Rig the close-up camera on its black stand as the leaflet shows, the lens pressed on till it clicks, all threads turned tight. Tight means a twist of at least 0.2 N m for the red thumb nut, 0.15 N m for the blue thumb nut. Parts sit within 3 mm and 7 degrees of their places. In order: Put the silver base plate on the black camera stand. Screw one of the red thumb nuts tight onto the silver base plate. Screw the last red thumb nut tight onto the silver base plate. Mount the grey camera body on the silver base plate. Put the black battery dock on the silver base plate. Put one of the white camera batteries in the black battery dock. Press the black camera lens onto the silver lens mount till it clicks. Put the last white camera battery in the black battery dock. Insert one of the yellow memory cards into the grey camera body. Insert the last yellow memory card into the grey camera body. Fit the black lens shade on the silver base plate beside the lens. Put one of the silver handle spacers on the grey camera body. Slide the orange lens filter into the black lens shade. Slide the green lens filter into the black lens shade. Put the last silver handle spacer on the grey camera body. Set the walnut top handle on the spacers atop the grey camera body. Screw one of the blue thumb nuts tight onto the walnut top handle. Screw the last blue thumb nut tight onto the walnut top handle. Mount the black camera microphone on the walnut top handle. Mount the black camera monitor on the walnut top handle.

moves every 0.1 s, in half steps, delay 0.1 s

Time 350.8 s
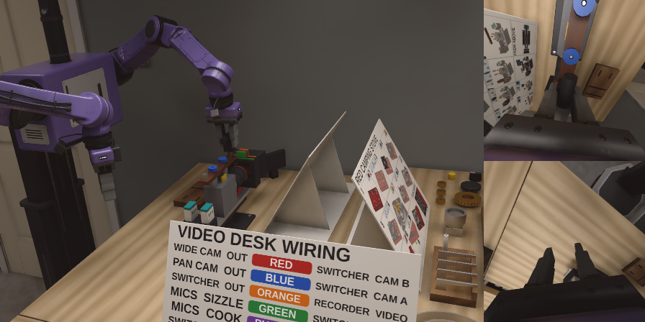C522 R402635526500600499462500593039e323556518 L477634599507599513408501538028e429554658

L500502500
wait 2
L500506500
L498510499
L498514499
L500518500
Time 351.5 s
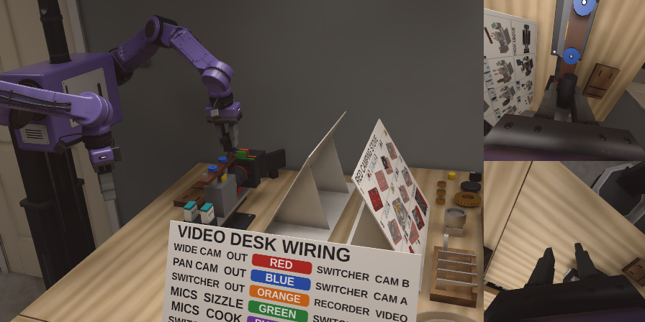C522 R402635526500600499462500593039e323556518 L477634599507599513408502538028e429554658

L500518500502500501500
hold
hold
L500518497
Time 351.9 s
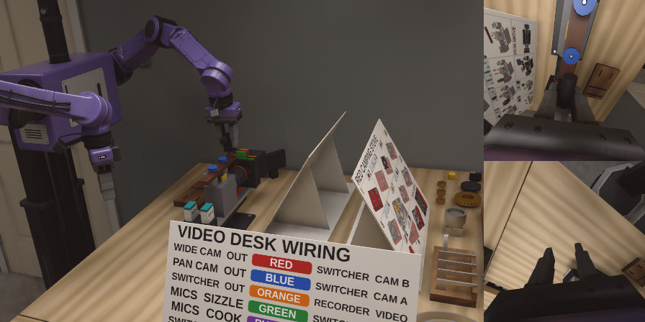C522 R402635526500600499462501593039e323556518 L477634599507599513408502538028e429555657

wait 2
L500512500
L500504500
L501498498
L500494500
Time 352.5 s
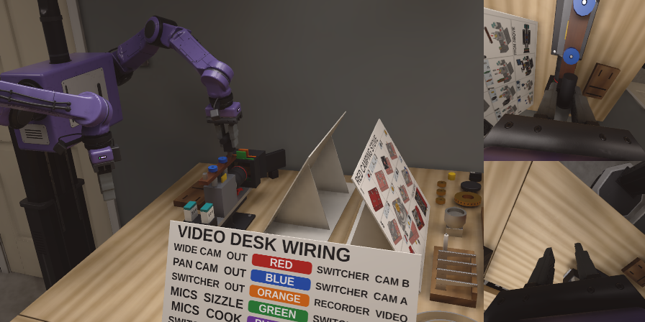C522 R402636526500600499462500593039e323556518 L477634598507599513408501538028e429555657

L500492500
hold
hold
hold
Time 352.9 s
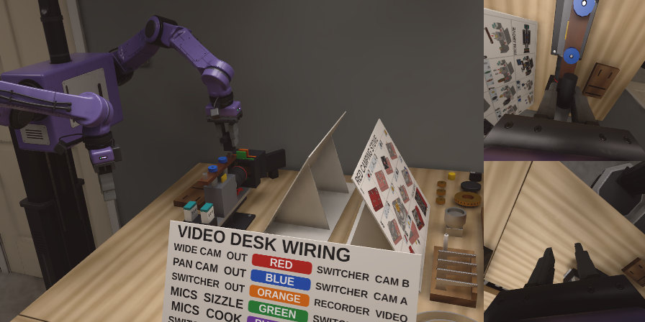C522 R402635526500600499462500593039e323556518 L477633598507599513408501538028e428554657

hold
hold
L500506497
L498510496
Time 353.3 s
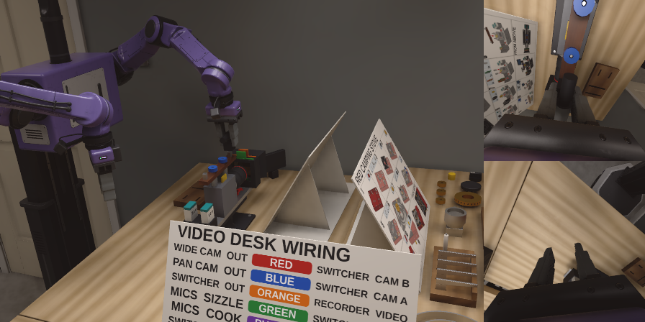C522 R402635526500600499462500593039e323556518 L477633598506599513408501538028e428554657

hold
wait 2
L500508500
L500512500
L499516502
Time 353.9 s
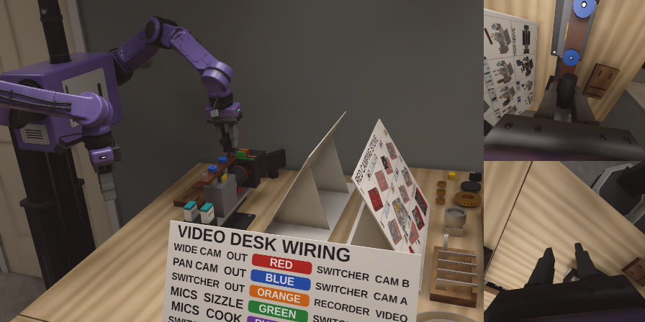C522 R402635526500600499462500593039e323556518 L477634598507599513408501538028e429555657

L500518500
L500520500
L500520500
hold
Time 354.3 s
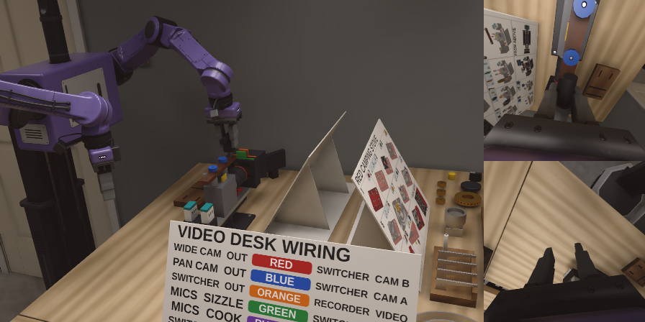C522 R402635526500600499462501593039e323556518 L477636598507599513408501538028e429556657

hold
hold
hold
L500504503
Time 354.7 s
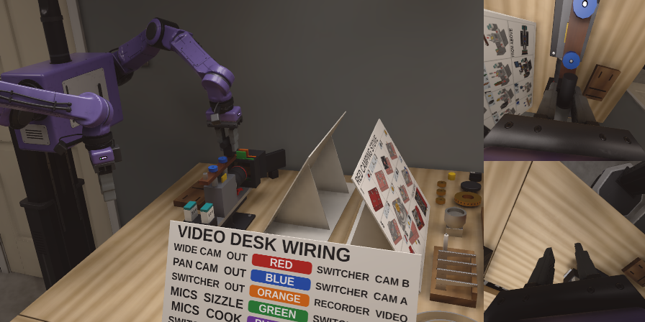C522 R402636526500600500462500593039e323556518 L477637598506599513408501538028e429556657

L500512503
L500518503
L500518503
L500512503
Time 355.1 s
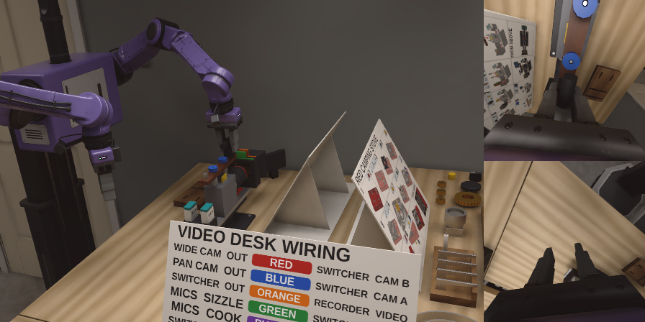C522 R402636526500600499462500593039e323556518 L477638598506599513408501538028e429556657

L500510503
hold
hold
L502510501500500500516
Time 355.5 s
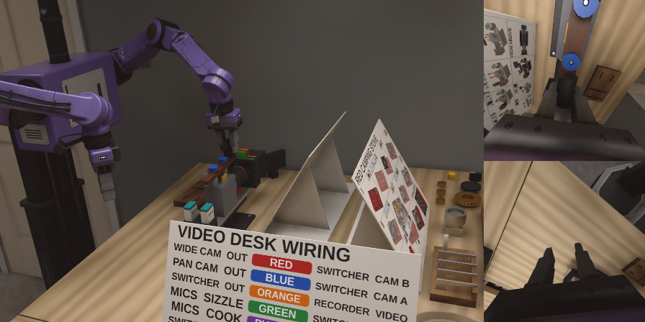C522 R402635526500600499462500593039e323556518 L477639598507599513407501538028e430557657

hold
hold
hold
L497488500
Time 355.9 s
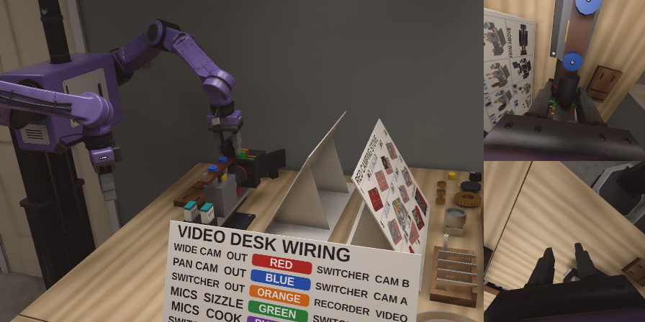C522 R403636526500600499462500593039e323556518 L477640598506599513407501538044e430557657

L497470500e487484497
L499450502
L500438500
L504428505503502500500
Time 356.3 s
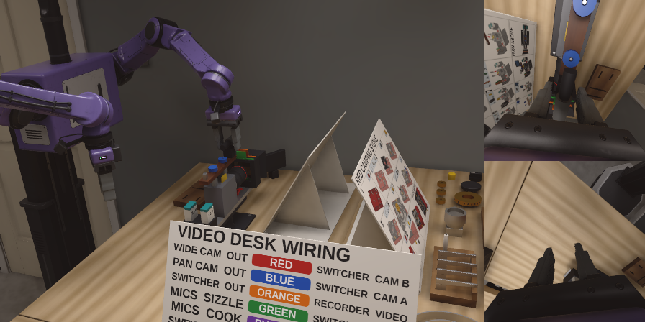C522 R402636526500600499462500593039e323556518 L477634598507599513407501538044e428554657

L508422516503504500500
L521432544506510499500
L539458581508520496500
L551486611511526496495e508460562
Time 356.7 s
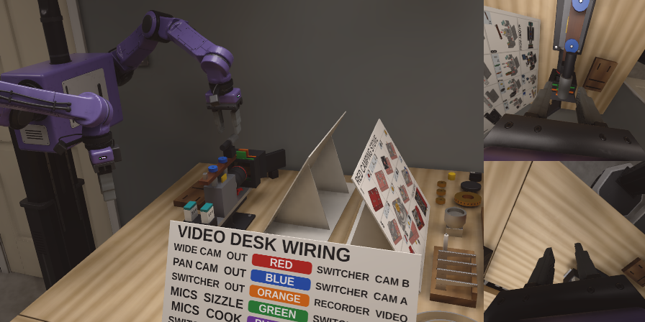C522 R402636526500600500462500593039e323556518 L480623604508599515410501543044e427548661

L560502628512530494500e510462569
L562506632513532493500
L562506629513532493500
L560506628515532491500
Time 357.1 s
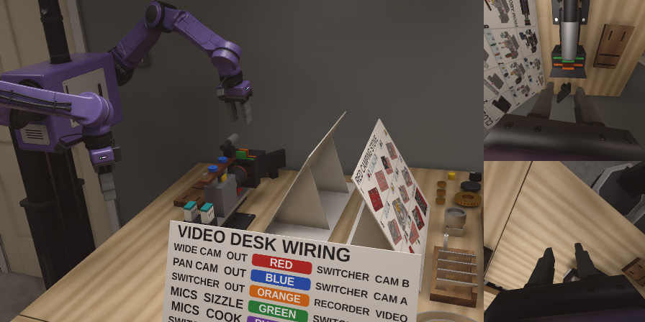C522 R402635526500600500462500593039e323556518 L490623625515597519419501558039e429542673

L562506629515532491500e507480569
L562508629513532490500e503482568
L563508628510532490500e502486570
L561514626510532490500
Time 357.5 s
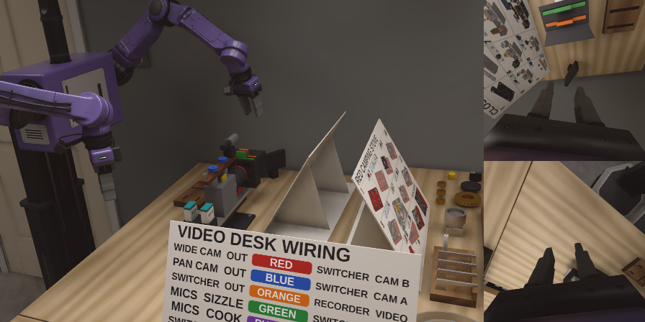C522 R402636526500600500462500593039e323556518 L500624644523595522430501571039e430540682

L561524624510530490500
L554550610510528490500
L544580590507522491500
L529608561505516494500
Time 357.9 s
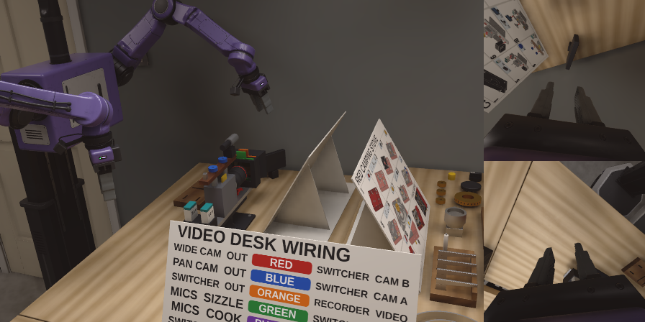C522 R402635526500600499462500593039e323556518 L510631665533592522444500583039e432541696

L517626534e539548492
L507628513
L502620501
L498604499
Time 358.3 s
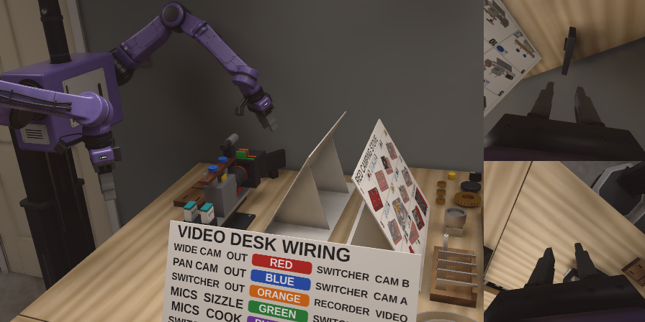C522 R402636526500600499462500593039e323556518 L513652670535591522447500585039e439550694

L498582499
L498558499
hold
hold
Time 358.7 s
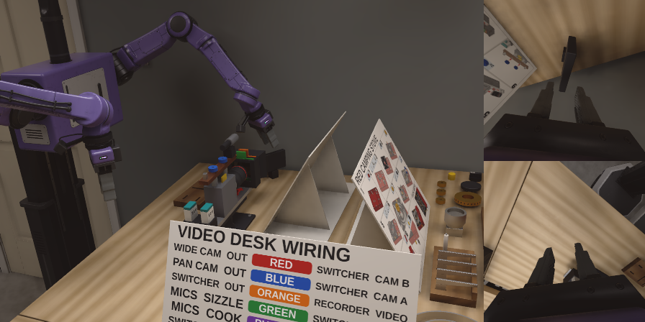C522 R402635526500600499462500593039e323556518 L513663670535591522447500585039e442556692

hold
hold
hold
L500518500501500498500
L499536502
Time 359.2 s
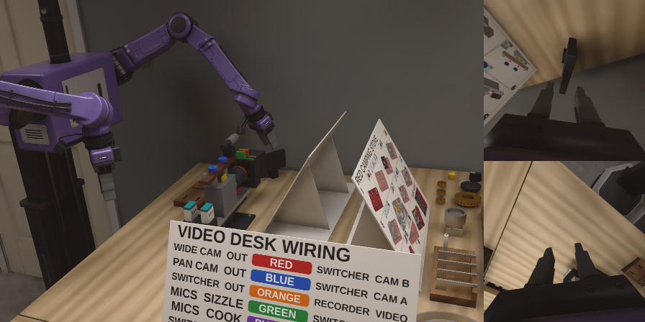C522 R402635526500600499462500593039e323556518 L513663669536591522447500585039e442556692

L497552500
L497554500
L500544500
L500532500
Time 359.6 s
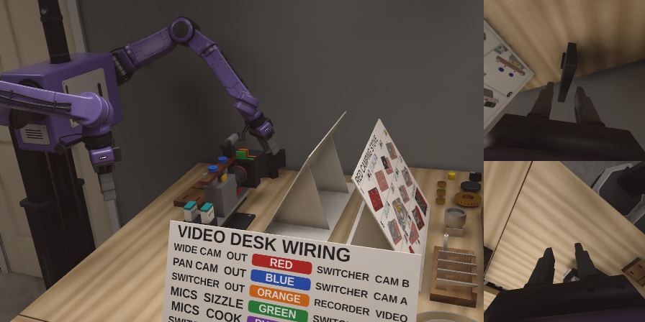C522 R402636526500600499462500593039e323556518 L512671669536590523447500585039e444562689

L500518500e502510491
Le499502492
hold
hold
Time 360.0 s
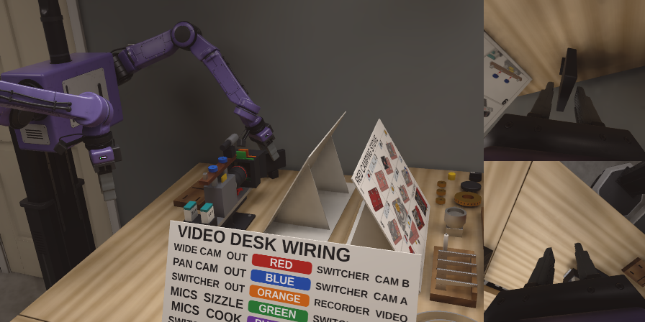C522 R402636526500600499462500593039e323556518 L512675669536590523447500585039e445563688

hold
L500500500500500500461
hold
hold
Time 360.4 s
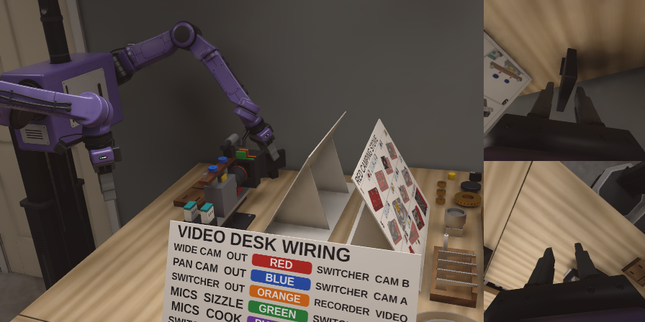C522 R402635526500600499462500593039e323556518 L512674669536590523447500585024e445563688

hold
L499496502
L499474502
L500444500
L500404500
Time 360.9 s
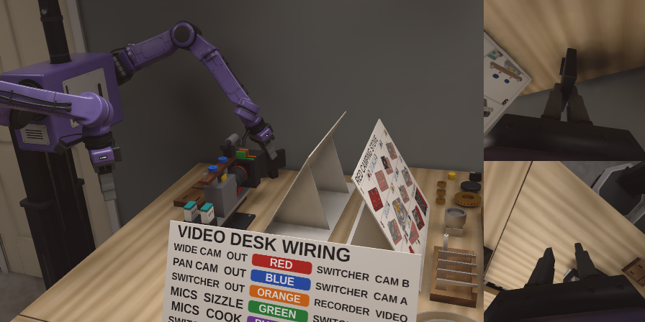C522 R403636526500600499462500593039e323556518 L512673670536590523447500585015e444561689

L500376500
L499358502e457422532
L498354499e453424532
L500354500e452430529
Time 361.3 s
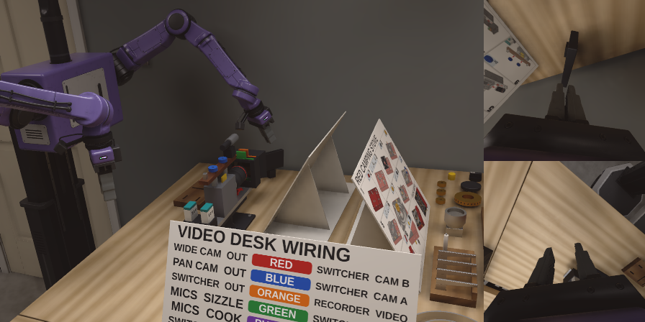C522 R402636526500600499462500593039e323556518 L513653669537590522447501585000e438548694

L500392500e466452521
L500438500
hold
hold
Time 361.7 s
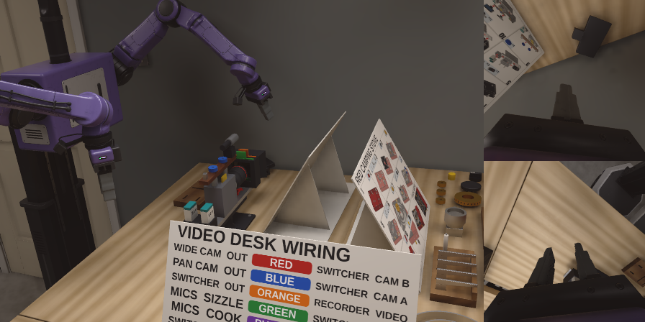C522 R402635526500600499462500593039e323556518 L512636669536590522447500585000e433542697

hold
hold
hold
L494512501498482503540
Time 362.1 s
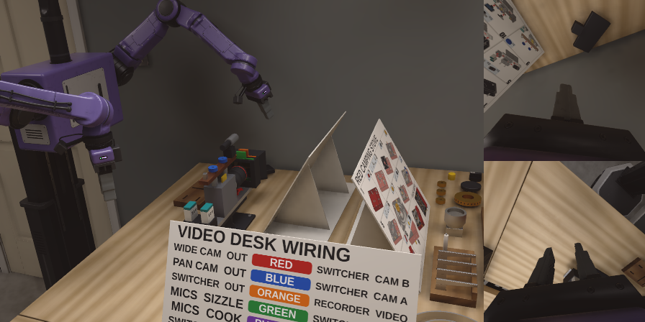C522 R402636526500600499462500593039e323556518 L513636669536590523447500585000e433542697

L488530499495462506540
L482560496490434510537
L478586493487416513500
L475604490483406512500
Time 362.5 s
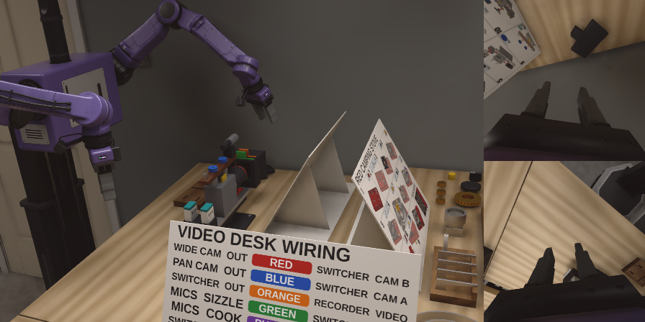C522 R402635526500600499462501593039e323556518 L511640669530592526433500574050e436545694

L474610488483402509500e541580466
L474610488481402505500e537578475
L474608488479402504500e532576485
L477600487480410502500
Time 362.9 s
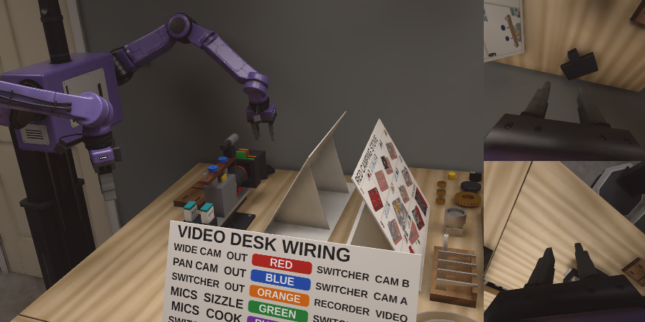C522 R402636526500600499462500593039e323556518 L506660667506596527402500521050e444561688

L481590488483420499500
L489574491487442497500
L494560495491462498500
L496538499
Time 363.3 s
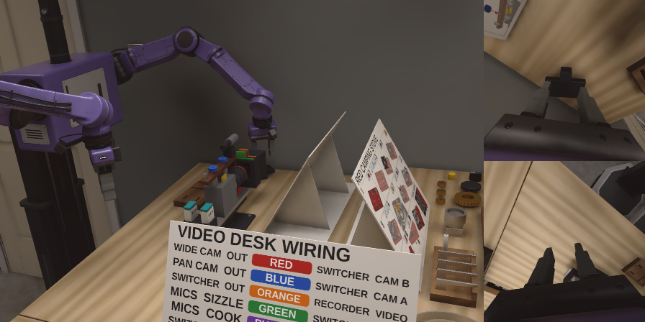C522 R402636526500600499462500593039e323556518 L504673665496598519402500480050e447569688

L497518500498492499500
hold
hold
hold
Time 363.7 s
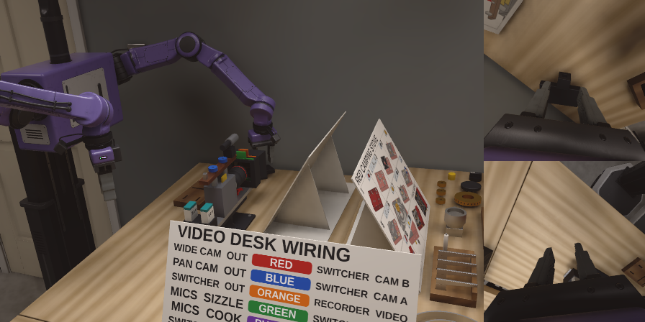C522 R402636526500600499462500593039e323556518 L503678665495599516404500472050e448572688

L500514503
L501532506
L500552510
L500560510
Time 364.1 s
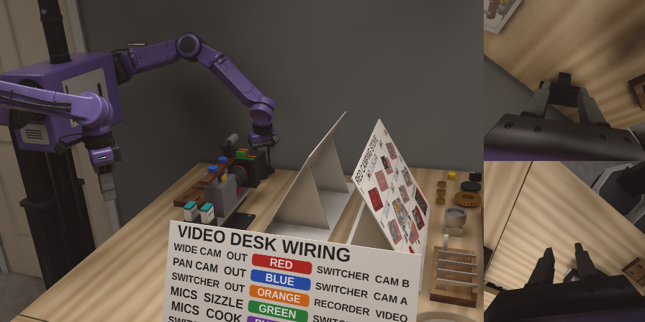C522 R402635526500600499462500593039e323556518 L503680666495599516404500472050e448574688

L498558509
L497550508
L498536506
L499526504
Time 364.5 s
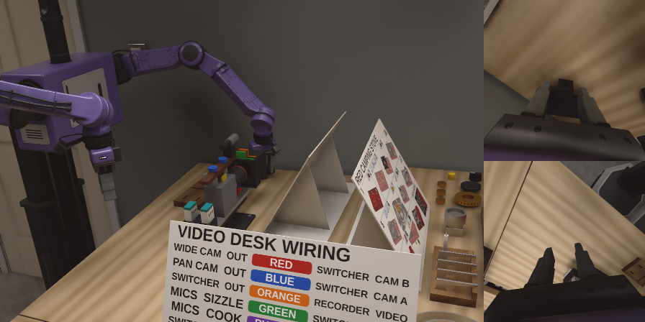C522 R402635526500600499462500593039e323556518 L503690667495598517404500472050e449582688

L500514503
hold
hold
hold
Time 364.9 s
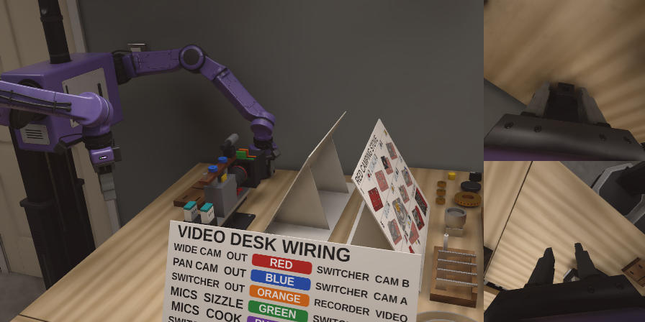C522 R402635526500600499462500593039e323556518 L503693668495599516404500472050e449583688

L498500499500500500460
L500500500500500500460
L500500500500500500471
hold
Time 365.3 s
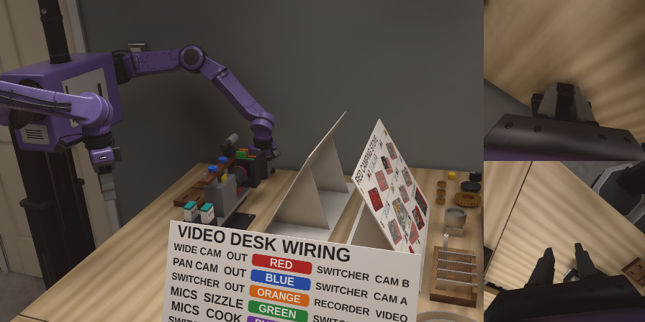C522 R402636526500600499462500593039e323556518 L503693668495599517404500472028e449583688

L498496499
L494482495
L489462491e496460499
L487434487e492438501
L484410488e485420506
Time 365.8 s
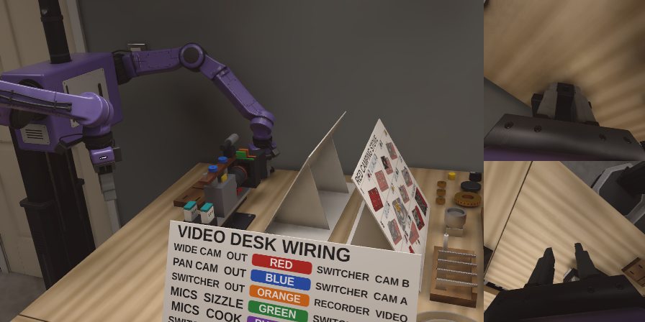C522 R403636526500600499462500593039e323556518 L502690667495599516404500472028e449578688

L484386488e480408510
L483370492e472400516
L485362493e466402517
L482362494502504501500e462408519
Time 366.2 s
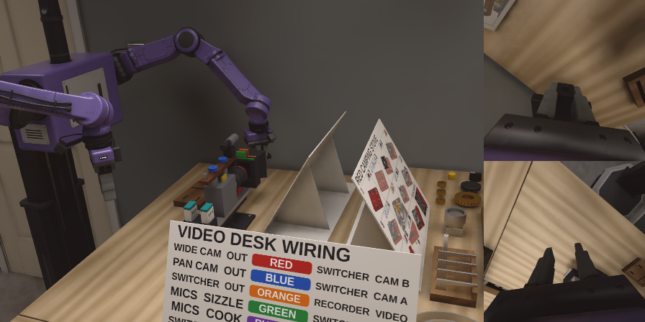C522 R402636526500600499462500593039e323556518 L499671665496599516404501472028e445562690

L473378489503520502500e459416514
L461400482506540502500e458424508
L447432474507560501500e462434501
R500496500500498500503 L439460468509576502500e464444495
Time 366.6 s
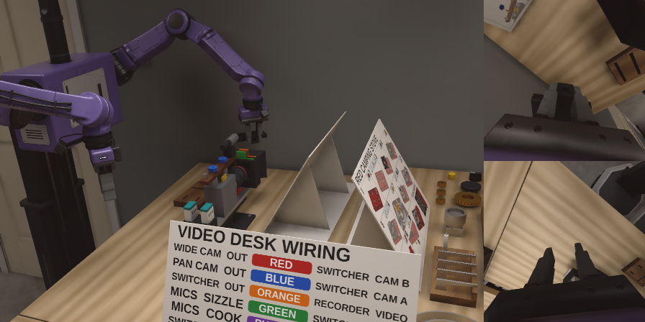C522 R402635526500600499462500593039e323556518 L495652663498598518401501485028e438549693

R503480502497490498500 L435478467510584500500
R509464507492478497500 L436484465510586500500
R521464516486454492500 L436486465510586497500
R532480525481430488500 L436486465510586497500
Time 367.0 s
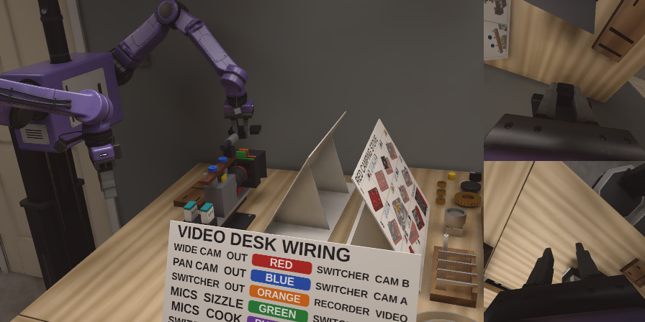C522 R403633526501600498458502591042e322554519 L486648658507597521403501526028e434543692

R539494531479412481500 L434486464508586496500e462462493
R543502533479406478500 L435486462508586496500
R546504536482404474500e487532485 L435486460508586493500
R546502538486404472500e481566470 L435486460508586493500
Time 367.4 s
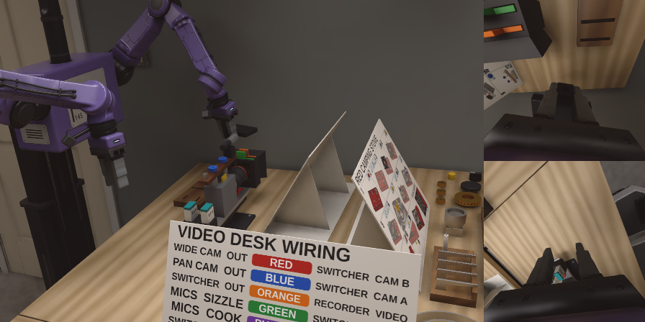C522 R410631531514598489420518558042e323554519 L474646651521596519432501574028e426535691

R545502540491404470500e475592463 L435488457505588491500
R545500540493406469500e472586468 L436490452505586491500
R544502542499406469500 L434494441503586487500
R544500544503404467500 L436498432502584484500
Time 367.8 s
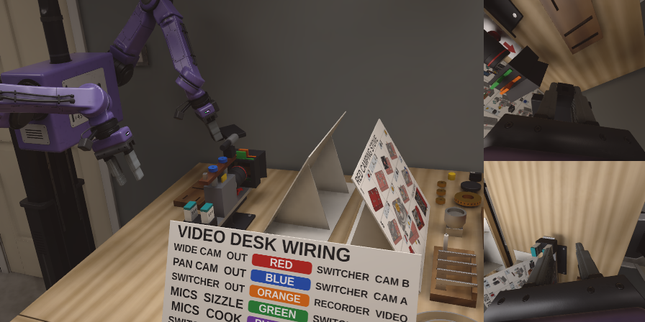C522 R418631538534594497406534507042e319566514 L463644644533594508477500597028e420530691

R542502548509404469500 L437506418499584479500
R540500549512404469500 L438512406497584478500
R538500549516406472500 L437518392494584475500
R536500548521406473500 L436522384490584474500
